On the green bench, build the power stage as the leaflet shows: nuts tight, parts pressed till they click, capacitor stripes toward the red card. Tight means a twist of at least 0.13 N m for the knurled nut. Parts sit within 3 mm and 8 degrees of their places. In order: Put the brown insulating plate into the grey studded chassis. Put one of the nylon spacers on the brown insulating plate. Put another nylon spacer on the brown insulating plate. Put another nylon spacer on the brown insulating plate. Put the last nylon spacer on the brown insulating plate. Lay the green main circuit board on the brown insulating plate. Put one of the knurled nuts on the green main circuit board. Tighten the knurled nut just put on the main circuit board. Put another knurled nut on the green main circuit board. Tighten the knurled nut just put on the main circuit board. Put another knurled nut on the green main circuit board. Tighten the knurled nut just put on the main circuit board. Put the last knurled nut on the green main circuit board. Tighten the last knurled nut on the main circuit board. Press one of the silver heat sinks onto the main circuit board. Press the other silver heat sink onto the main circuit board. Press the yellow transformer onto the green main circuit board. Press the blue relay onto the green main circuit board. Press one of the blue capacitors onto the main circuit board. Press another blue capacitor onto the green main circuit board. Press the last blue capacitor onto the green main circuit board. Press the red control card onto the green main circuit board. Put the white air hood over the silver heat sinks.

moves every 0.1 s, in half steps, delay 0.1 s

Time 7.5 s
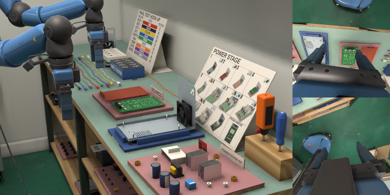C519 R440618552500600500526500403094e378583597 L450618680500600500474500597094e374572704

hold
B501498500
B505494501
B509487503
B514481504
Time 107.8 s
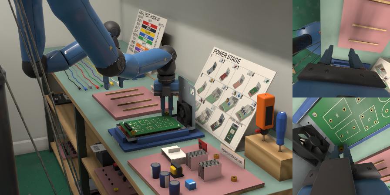C519 R515666666500600500400500506017e468595602 L463647695500600500593500536050e395611659

hold
hold
hold
R498492499500472500500
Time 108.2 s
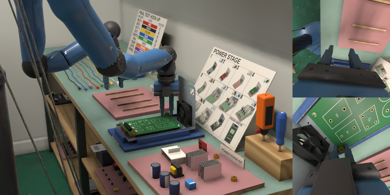C519 R515666666500600500400500506023e468595602 L463647695500600500593500536050e395611659

R495482496500424500500
R494482498500394500500
R497492498500386500500
R500498500500384500500
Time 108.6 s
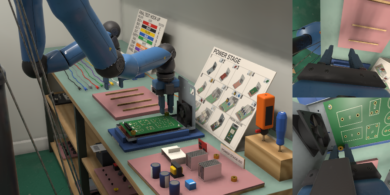C519 R514664666500600500409500458023e467596601 L463647695500600500593500536050e395611659

R500500500500384500500
R500500500500384500500
R500500500500384500500
R500498500500384500500
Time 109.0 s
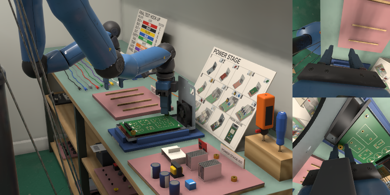C519 R514664665500600500487500401023e467596601 L463647695500600500593500536050e395611659

R500498500500384500500
R500500500500384500500
R500500500500384500500
R500500500500384500500
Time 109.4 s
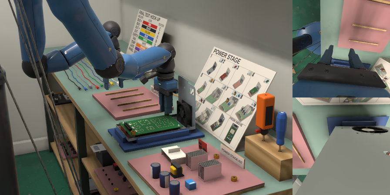C519 R514663666500600500561500420023e467596601 L463647695500600500593500536050e395611659

R500500500500384500500
R500498500500384500500
R500498500500384500500
R502504501500384500500
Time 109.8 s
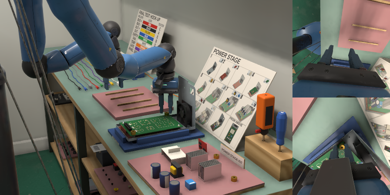C519 R514663666500600500600500497023e467596601 L463647695500600500593500536050e395611659

R504512501501384498500
R504510501501410498486
R500506500498458499500
R500500500
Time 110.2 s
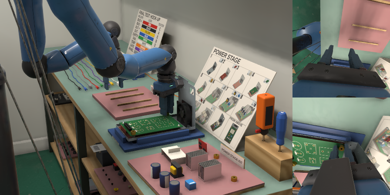C519 R515665666500600500568500573023e468595602 L463647695500600500593500536050e395611659

R500498500500500500500
hold
hold
R500500500500526500500
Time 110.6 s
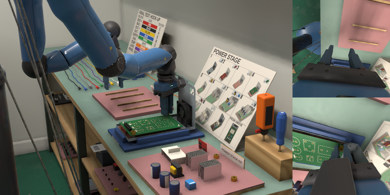C519 R515665666500600500567500574017e468595602 L463647695500600500593500536050e395611659

R500500500500574500500
R500500500500606500500
R500500500500614500500
R500500500500616500500
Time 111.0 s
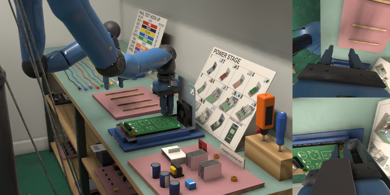C519 R515665666500600500597500523017e468595602 L463647695500600500593500536050e395611659

R500500500502616501500
R500500500502616501500
R500500500500616500500
R500500500500616500500
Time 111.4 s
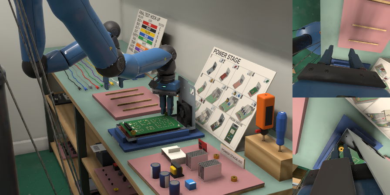C519 R515665666500600500585500448017e468595602 L463647695500600500593500536050e395611659

R500500500500616500500
R500500500500616500500
R500500500500618500500
R500500500500616500500
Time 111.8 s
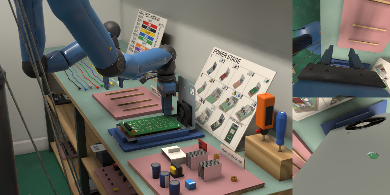C519 R515665666500600500513500401017e468595602 L463647695500600500593500536050e395611659

R500500500500616500500
R500500500500616500500
R500500500500616500500
R500500500500616500500
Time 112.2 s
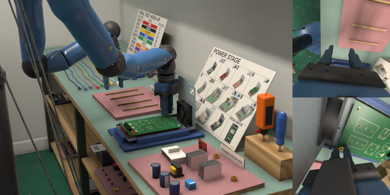C519 R515665666500600500430500428017e468595602 L463647695500600500593500536050e395611659

R500500500500616500500
R500500500500590500500
R500500500500542500500
hold
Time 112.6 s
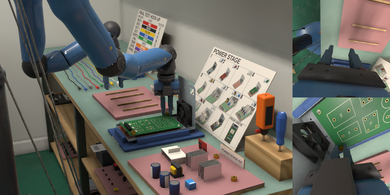C519 R515665666500600500400500501017e468595602 L463647695500600500593500536050e395611659

hold
R500500500500500500510
R500500500500500500507
hold
hold
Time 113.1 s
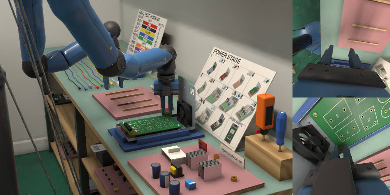C519 R515665666500600500400500506019e468595602 L463647695500600500593500536050e395611659

R498498499500492500500
R497492498500450500500
R494488498500406500500
R496490499500388500500
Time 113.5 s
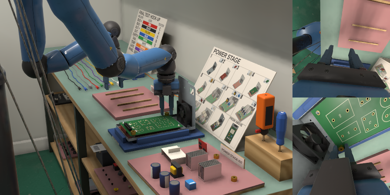C519 R515664666500600500402500479024e468596602 L463647695500600500593500536050e395611659

R498496499500384500500
R500500500500384500500
R500500500500384500500
R500500500500384500500
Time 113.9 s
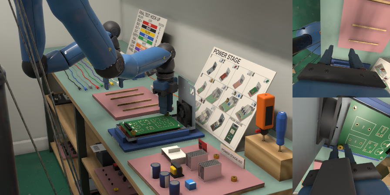C519 R514664666500600500445500416024e467596601 L463647695500600500593500536050e395611659

R500500500500384500500
R500498500500384500500
R500498500500384500500
R501500498500384500500
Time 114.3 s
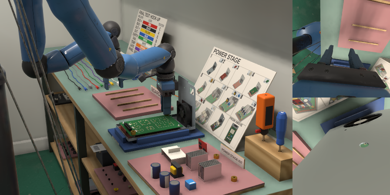C519 R514664666500600500531500405024e467596601 L463647695500600500593500536050e395611659

R501500498500384500500
R500500500500384500500
R500500500500384500500
R500498500500384500500
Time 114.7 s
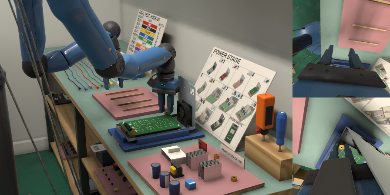C519 R514664665500600500594500465024e467596601 L463647695500600500593500536050e395611659

R500500500500384500500
R502506501501384498500
R503512502501392498486
R503510500498434499500
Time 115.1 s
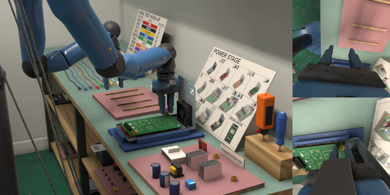C519 R514664666500600501586500551024e468596601 L463647695500600500593500536050e395611659

R503502500498478499500
R500500500500496500500
hold
hold
